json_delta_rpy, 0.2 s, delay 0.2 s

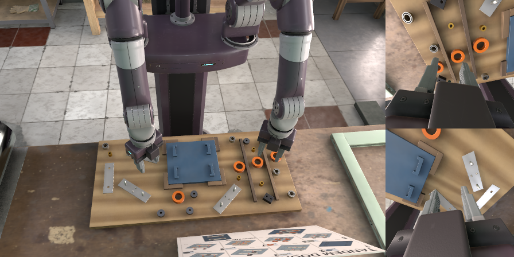R 445 -141 112, -1 1 -100, 63 -77 -1, 44. L 440 234 110, -1 1 -100, -47 -88 0, 44. Base. Camera 938 -75 899, -61 8 -79, 10 100 3

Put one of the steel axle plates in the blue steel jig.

{"right": {"position": {"x": 12.2, "y": -14.6, "z": -17.4}, "rotation": {"roll": 0.1, "pitch": 0.1, "yaw": 4.0}}, "left": {"position": {"x": 26.6, "y": -38.2, "z": -9.2}, "rotation": {"roll": 0.1, "pitch": -0.1, "yaw": -5.7}}}
